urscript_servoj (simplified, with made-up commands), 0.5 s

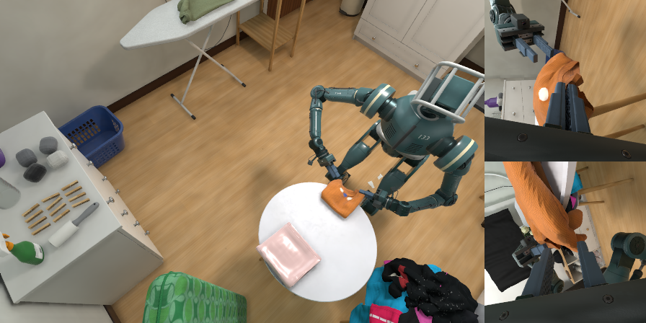R joints 16 63 -47 114 123 -39 -166, 358 -123 734, 12 91 -39, -14 -37 -92, 31. L joints -7 26 -17 120 80 -62 24, 336 38 736, 17 -92 -35, 4 36 -93, 3. Torso joints 261. Base. Camera 1215 -14 2134, -34 -33 -88, -73 68 2
right: servoj([0.2839, 1.0914, -0.8122, 1.9815, 2.1432, -0.6827, -2.9058])
right: rq_move(183)
left: servoj([-0.1215, 0.4507, -0.2969, 2.1023, 1.3913, -1.0779, 0.4178])
left: rq_move(249)
set_torso([0.261])
set_base([0.000, 0.000, 0.0000])

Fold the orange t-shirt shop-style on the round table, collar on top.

right: servoj([0.1066, 1.1689, -0.5863, 1.9847, 2.2371, -0.7878, -2.9836])
right: rq_move(178)
left: rq_move(255)
